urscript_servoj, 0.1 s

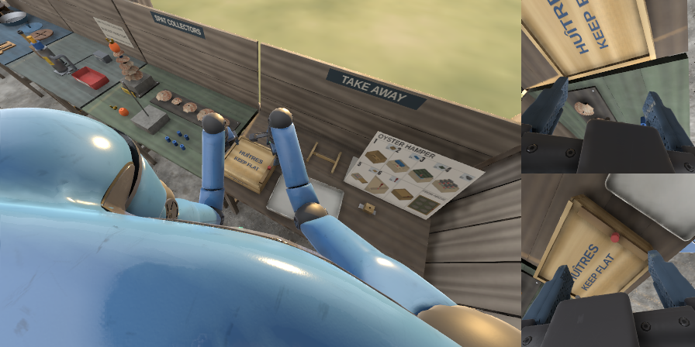R joints -39 33 84 0 -110 91, 513 137 242, 10 8 -99, -78 -61 -13, 94. L joints 18 6 121 -2 -110 -149, 473 350 228, 27 13 -95, -75 65 -13, 94. Torso joints 772. Base. Camera 89 24 878, 43 17 -89, 38 -93 0
servoj([-0.6843, 0.5814, 1.4580, -0.0041, -1.9115, 1.5910]) # right
rq_move(0) # right
servoj([0.3101, 0.0997, 2.1204, -0.0403, -1.9171, -2.6028]) # left
rq_move(0) # left
set_torso([0.772])
set_base([0.000, 0.000, 0.0000])

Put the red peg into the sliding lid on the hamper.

halt
